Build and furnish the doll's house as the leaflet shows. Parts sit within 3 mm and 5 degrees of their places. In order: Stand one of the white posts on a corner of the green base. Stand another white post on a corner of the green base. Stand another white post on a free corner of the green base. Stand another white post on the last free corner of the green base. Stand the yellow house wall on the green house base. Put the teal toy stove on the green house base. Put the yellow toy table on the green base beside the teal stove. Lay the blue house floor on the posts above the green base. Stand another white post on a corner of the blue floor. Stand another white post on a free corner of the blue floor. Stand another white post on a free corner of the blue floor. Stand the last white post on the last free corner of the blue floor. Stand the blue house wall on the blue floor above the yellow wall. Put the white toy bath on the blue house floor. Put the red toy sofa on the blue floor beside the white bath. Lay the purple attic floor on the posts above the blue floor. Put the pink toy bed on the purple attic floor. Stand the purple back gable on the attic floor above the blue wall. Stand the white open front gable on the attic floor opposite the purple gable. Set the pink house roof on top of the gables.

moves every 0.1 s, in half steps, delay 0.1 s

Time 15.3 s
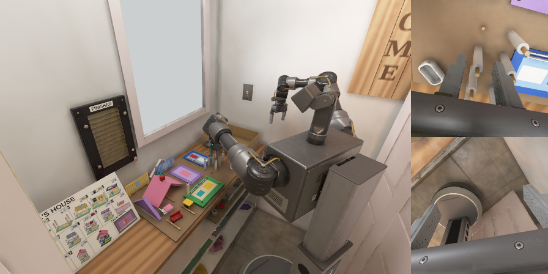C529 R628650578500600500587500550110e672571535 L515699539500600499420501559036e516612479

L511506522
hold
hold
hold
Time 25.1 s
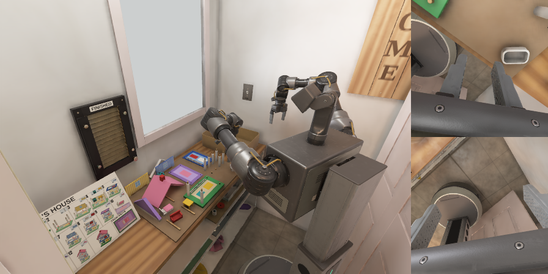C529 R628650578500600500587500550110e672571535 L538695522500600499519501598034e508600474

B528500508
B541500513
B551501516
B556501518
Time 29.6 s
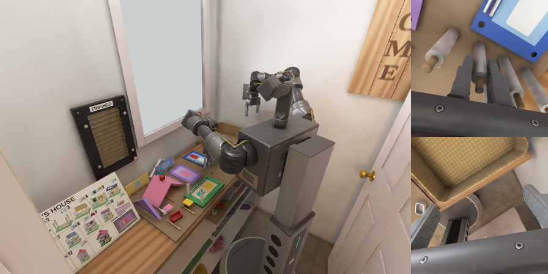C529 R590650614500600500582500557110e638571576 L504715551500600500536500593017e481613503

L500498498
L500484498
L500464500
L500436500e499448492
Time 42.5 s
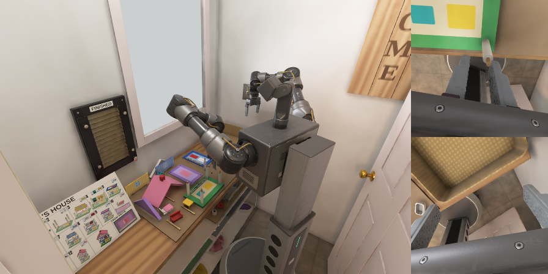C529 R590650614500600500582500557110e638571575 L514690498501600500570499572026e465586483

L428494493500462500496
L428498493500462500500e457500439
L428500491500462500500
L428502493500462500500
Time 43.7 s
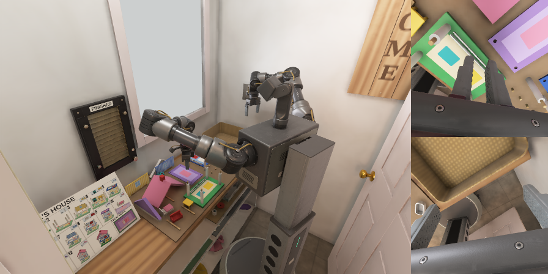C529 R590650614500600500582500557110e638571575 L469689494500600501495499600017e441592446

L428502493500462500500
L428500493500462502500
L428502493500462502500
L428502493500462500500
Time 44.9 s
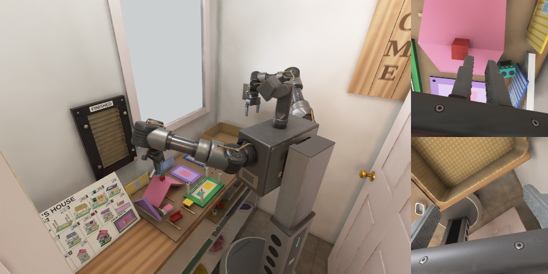C529 R590650614500600500582500557110e638571575 L422690490500600500422500563017e436599434

L398504491500494502500
L390506490
L394514490
L406532492e505554561
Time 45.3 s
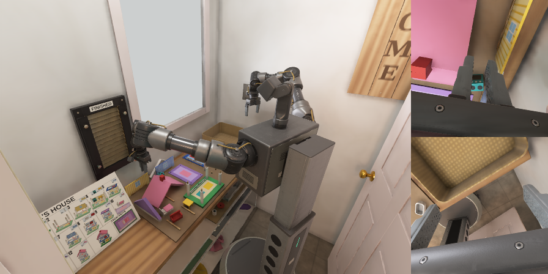C529 R590650614500600500582500557110e638571575 L400691488500600500419500558017e437603442

L422548494e508574570
L452552495e508562552
L478544499
L494524499
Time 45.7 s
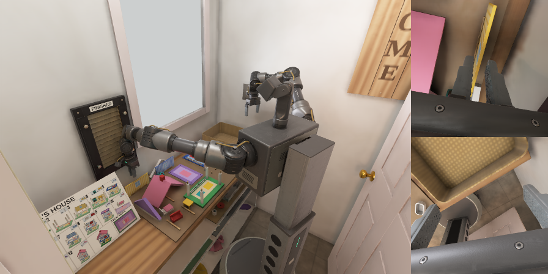C529 R590650614500600500582500557110e638571575 L387699486500600500419500558017e438614452

hold
hold
hold
hold
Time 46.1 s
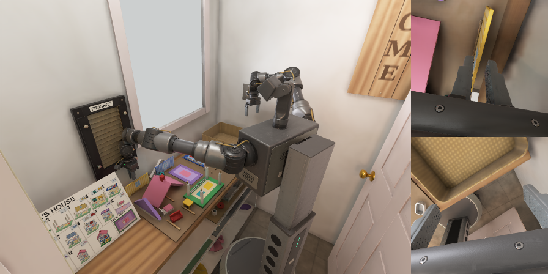C529 R590650614500600500582500557110e638571576 L386702486500600500419500559017e438616453

L500516502
L502532502e501532510
L502548502
L500554502
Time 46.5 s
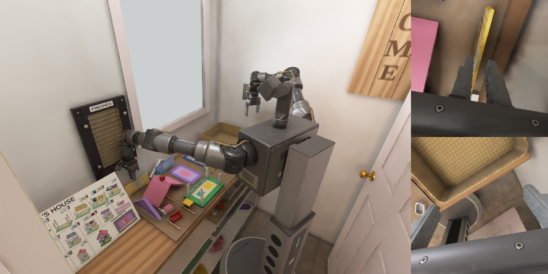C529 R590650614500600500582500557110e638571575 L387706487500600500419499559017e439621455

L500546500
L500528500
L500512500
hold
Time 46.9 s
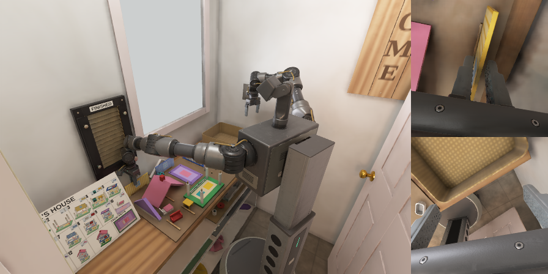C529 R590650614500600500582500557110e638571576 L386714487500600500419500559017e440626457

hold
L500500500500500500483
hold
hold
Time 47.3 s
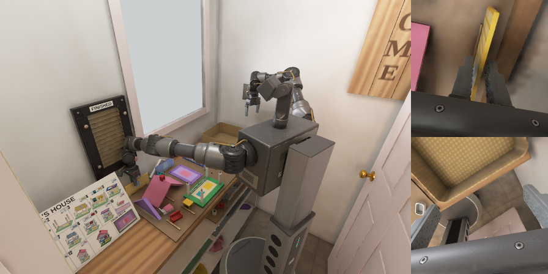C529 R590650614500600500582500557110e638571575 L386715487500600500419500559008e440627457

hold
L500496500
L500482500
L500464500
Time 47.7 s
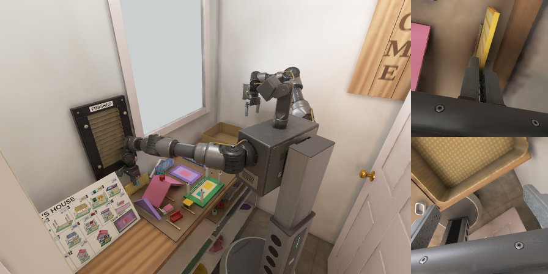C529 R590650614500600500582500557110e638571575 L386713487500600500419500559004e439626457

L500436500
L500412500
L504396499
L512392500
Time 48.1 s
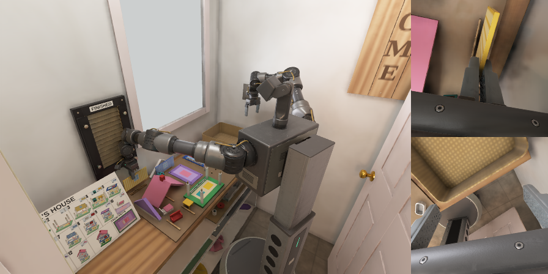C529 R590650614500600500582500557110e638571576 L386700487499600500419499559004e439618455

L530398502
L554410504
L582438506e493436424
L600466507e497444427
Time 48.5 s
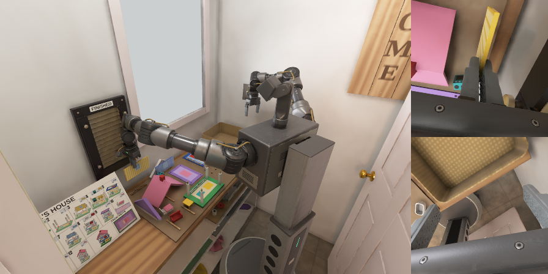C529 R590650614500600500582500557110e638571576 L396679488499600500419499559004e437600443

L612488507e499458439
L614498509e499478455
L616504511e499490467
L612504511e502486484
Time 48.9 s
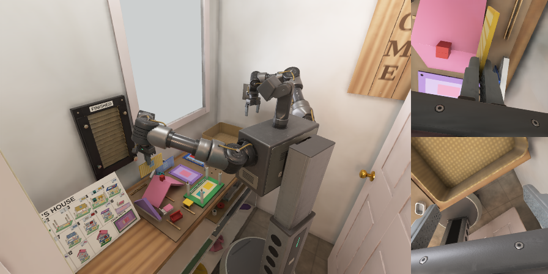C529 R590650614500600500582500557110e638571576 L419677489498600500419499559004e437594432

L614504511e505482495
L616504509e505484505
L616504509e504492513
L616504511e506492525
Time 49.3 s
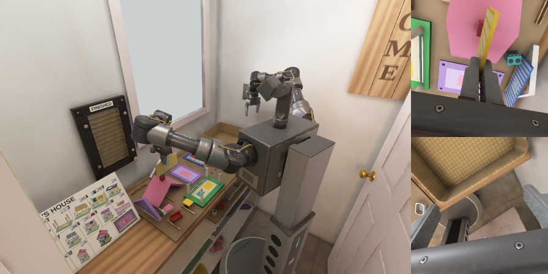C529 R590650614500600500582500557110e638571576 L443678491498600501419498559004e438591433

L614506511e509492536
L614508511e511490546
L612518511
L604534507
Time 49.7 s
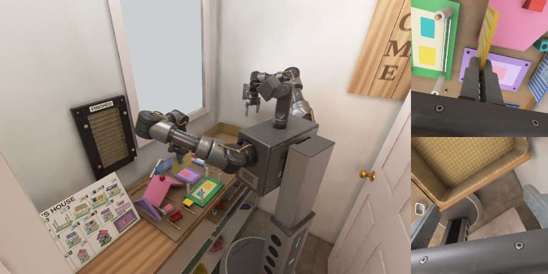C529 R590650614500600500582500557110e638571575 L463679493498600501419498559004e440589439

L586562507
L560584505
L534598503
L512594500
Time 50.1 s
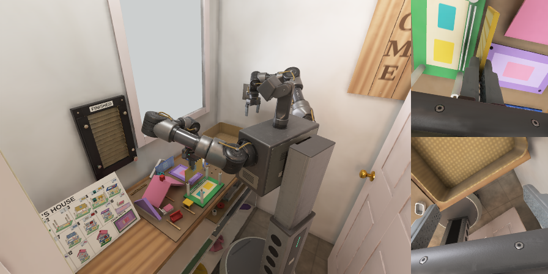C529 R590650614500600500582500557110e638571575 L479695494499600500419499559004e441599455

L502574498
L500550498
L500524500
L502508500
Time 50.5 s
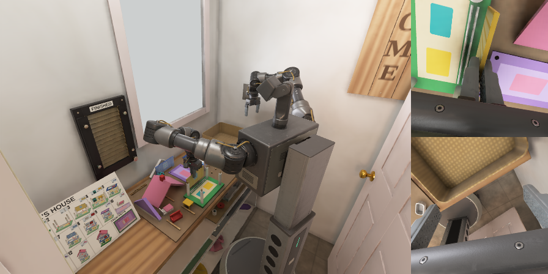C529 R590650614500600500582500557110e638571575 L479707494500600500419500559004e441608457

hold
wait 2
L500498498
L503498494500502500500
L507498493
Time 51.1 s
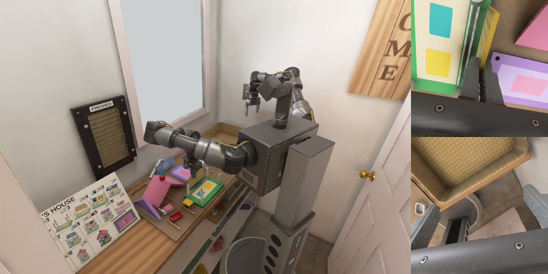C529 R590650614500600500582500557110e638571576 L479707494500600500419500559004e441608457

L509500491
L509500493
L509500493
L509500493
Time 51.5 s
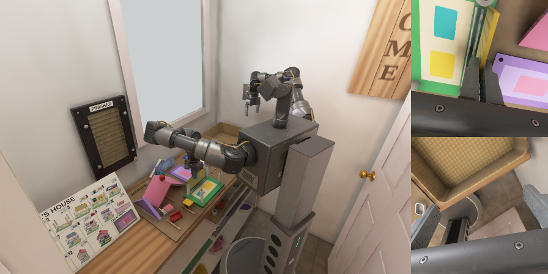C529 R590650614500600500582500557110e638571575 L481707492500600500419500559004e441609458

L509502493
L509504493
L507504495
L505506497
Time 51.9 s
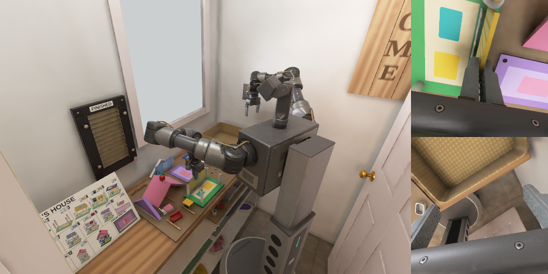C529 R590650614500600500582500557110e638571575 L482707491499600500419499559004e441609458

L502508498
L500508500
L500508500
L500508500
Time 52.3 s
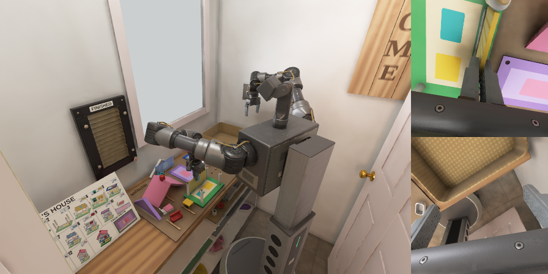C529 R590650614500600500582500557110e638571575 L483709490500600500419500559004e441611459

hold
hold
hold
L500502500
L500504500500500500512
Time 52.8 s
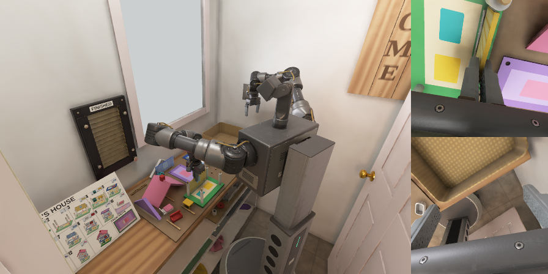C529 R590650614500600500582500557110e638571575 L483710490500600500419500559004e441611459

hold
hold
hold
L500496498
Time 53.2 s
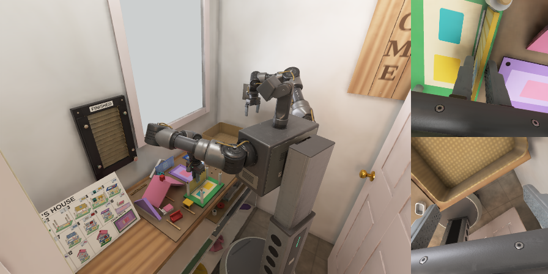C529 R590650614500600500582500557110e638571575 L483711490500600500419500559016e441612459

L500484498
L498468500
L493456505500504500500
L487452506500508500505
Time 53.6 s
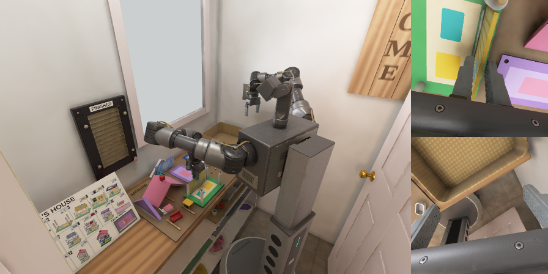C529 R590650614500600500582500557110e638571576 L483706491500600500420499559016e441609458

L478462509500520500500
L472478512500530500508
L468492513500538500500
L465500515500540500503e498494490
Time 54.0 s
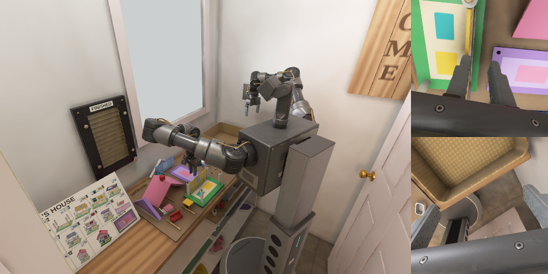C529 R590650614500600500582500557110e638571576 L478699493500600500430500572025e440604454

L465504515500538500500
L467504515500538500504
L468506513500538500500
L468506513500538500504
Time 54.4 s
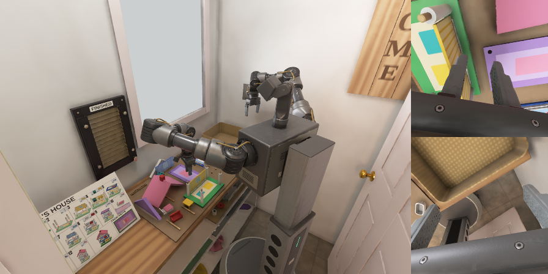C529 R590650614500600500582500557110e638571576 L471700496500600500453500588032e439603452

L468506513502538500500
L467506515502540500504
L467506515500540502500
L470506514500538502504
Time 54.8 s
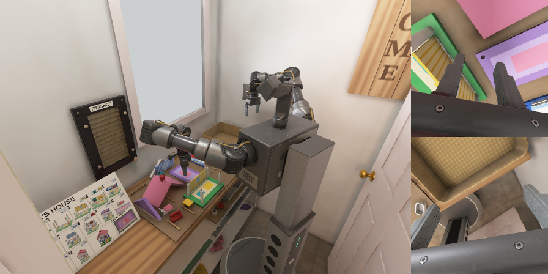C529 R590650614500600500582500557110e638571576 L464701499500600501479499598040e439605451

L470506514500538500500
L468506513500538500500e502496502
L465506515500538500500e503496507
L467504515500538500500e503496507
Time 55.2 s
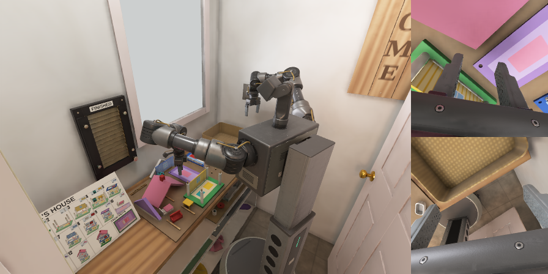C529 R590650614500600500582500557110e638571576 L457703502500600500510500599044e439605452

L467504515502538500500e503498507
L463506517502534500503
L448508521500520500500
L433512528500508500500
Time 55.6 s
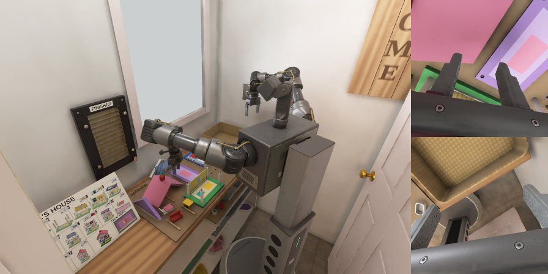C529 R590650614500600500582500557110e638571576 L449704506501600500532500595047e440605453

L415516538
L404520544e509536536
L405528542
L418536536
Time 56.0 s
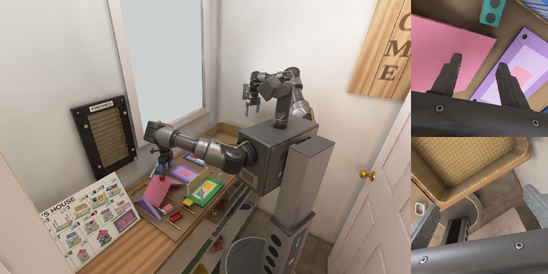C529 R590650614500600500582500557110e638571576 L432708514501600500533499594047e441609458

L446538524e513550536
L474536510
L492524501
hold
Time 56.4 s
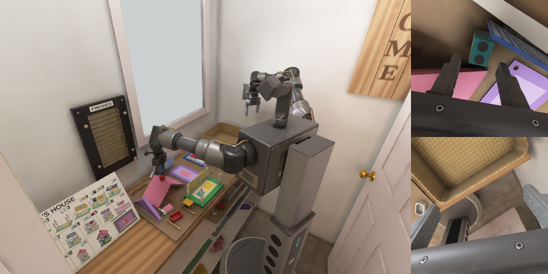C529 R590650614500600500582500557110e638571576 L423715518501600500533500594047e444619466

hold
hold
hold
hold
L502512500
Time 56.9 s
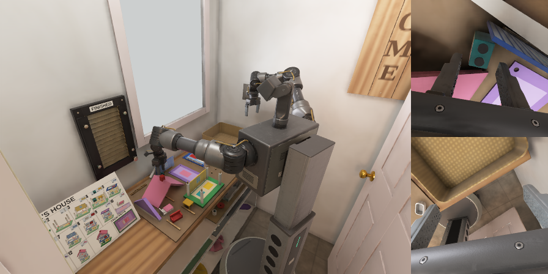C529 R590650614500600500582500557110e638571576 L423716518500600500533500594047e444619466

L502524500500502500500
L502536500500504500500
L500538500
L500532500
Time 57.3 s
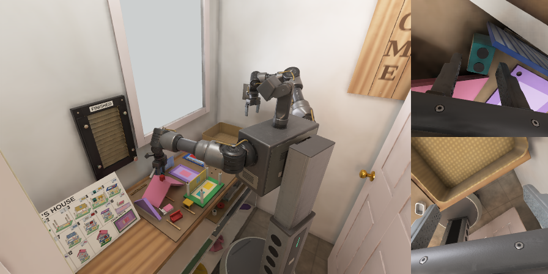C529 R590650614500600500582500557110e638571576 L423721518501600500534499594047e444622467

L500522500
L500510498
hold
hold
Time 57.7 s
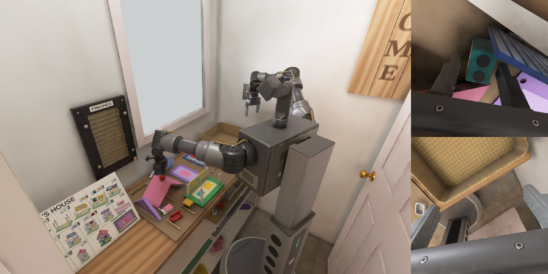C529 R590650614500600500582500557110e638571576 L423725518500600500534499594047e445625468

L500498500500500500475
hold
L500500500
hold
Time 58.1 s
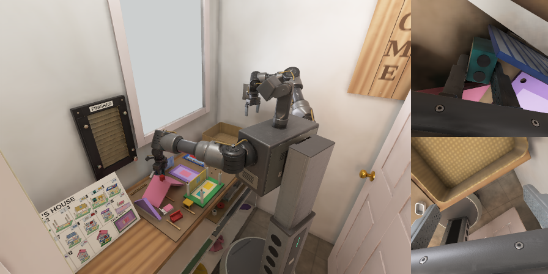C529 R590650614500600500582500557110e638571576 L423725518500600500534499594028e445625468

L500498500
L500484500
L500464500500500500494
L508436499
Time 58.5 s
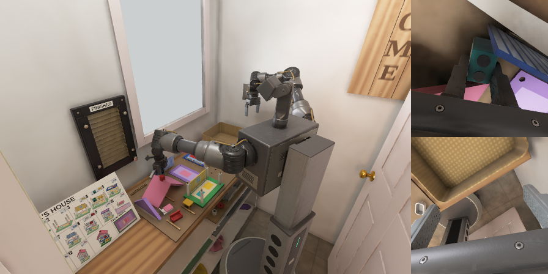C529 R590650614500600500582500557110e638571576 L423721518500600500534500594027e444623467

L520416501
L546410501500490500500
L571422498498478500500
L591442499498472500500
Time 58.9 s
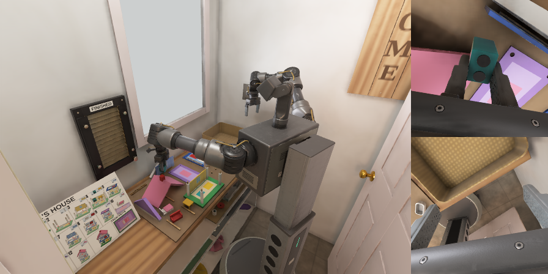C529 R590650614500600500582500557110e638571576 L429706518500600501530499595027e443614463

L603460501500470500500e501472494
L611472502500472498500e507468505
L613472503500472498500e512468514
L613474501498472498500e515476522
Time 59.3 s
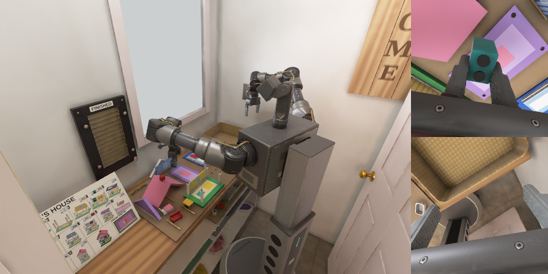C529 R590650614500600500582500557110e638571575 L453697518500600501507499600027e443606462

L611474502498470498500e522472532
L611476502498470498500e529466539
L613474501500470500500e532470543
L613474501500472500500e534476545
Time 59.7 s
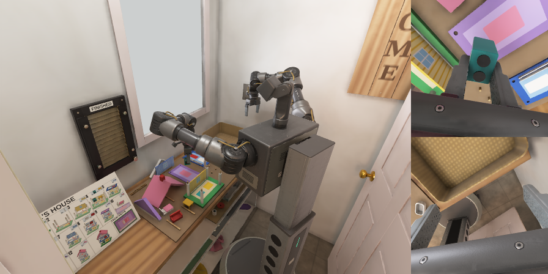C529 R590650614500600500582500557110e638571576 L476692518499600501486499599027e448600469

L613474503500472498500e543462549
L611476500498470498500e553462554
L611474500498470498500e555470555
L607474502500472498500
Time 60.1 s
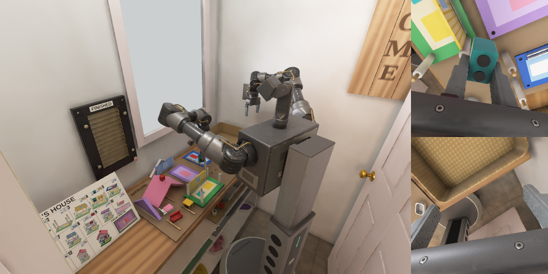C529 R590650614500600500582500557110e638571576 L499687518500600500466500594027e459593480

L597476502500474500500
L575482501500480500500
L551488499500488500500
L524494500500494498500
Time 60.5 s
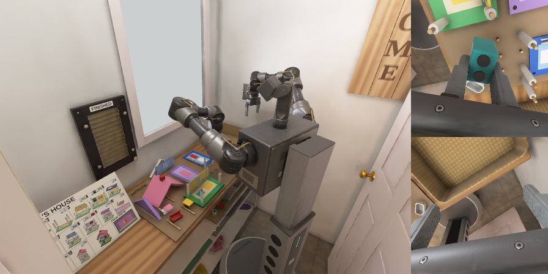C529 R590650614500600500582500557110e638571575 L515683518499600501453499588027e467590487

hold
hold
hold
hold
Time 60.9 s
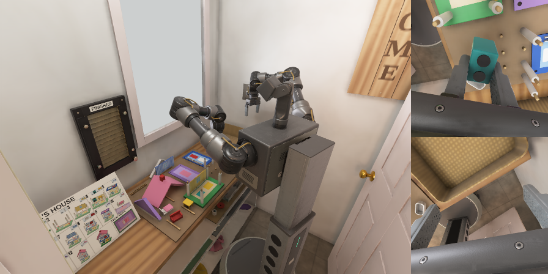C529 R590650614500600500582500557110e638571575 L516682518500600501452499588027e468590488

B500500504
B500500515
B500500531
R494498497 L496500497 B500500546
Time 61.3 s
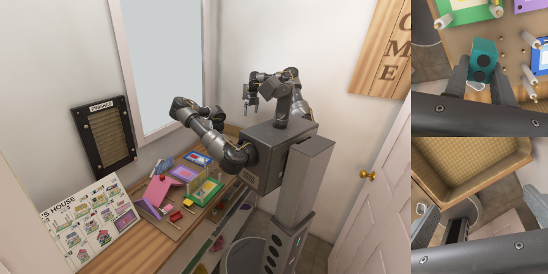C529 R586651615500600500580500560110e636571576 L515682516500600501449499586027e467590486

R490498497 L495500495 B500500558
L495500495500498500500 B500500565
B500500569
B500500569
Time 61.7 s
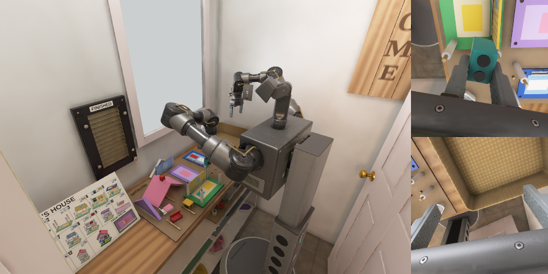C529 R549650609500600500566500575110e606571583 L501682499500600501432500573027e461590458

B500500565
B500500557
L502500500 B500500545
B500500531
